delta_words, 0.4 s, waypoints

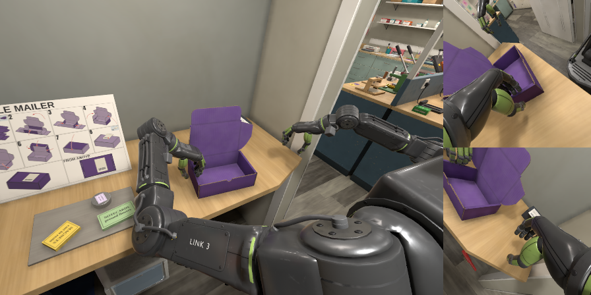R 332 452 687, -12 99 9, -79 -15 60, 51, tips 15 14 124, 21 80 125, 4 79 125, -12 80 121, -28 82 109. L -56 512 546, 6 100 4, -92 7 -38, 23, tips 15 -26 125, 21 -65 125, 4 -64 123, -12 -68 122, -27 -70 109. Base. Camera 1454, 6 58 82, 100 -10 0

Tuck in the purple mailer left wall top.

R left 3 down 2 away 3 tipaway 0 close 1t500500500i500500500m500500500r500500500l500499500 L left 15 up 18 near 10 tipnear 1 ccw 2 tipleft 1 open 57t500522499i500470500m499463502r500478500l500479499 B500500500
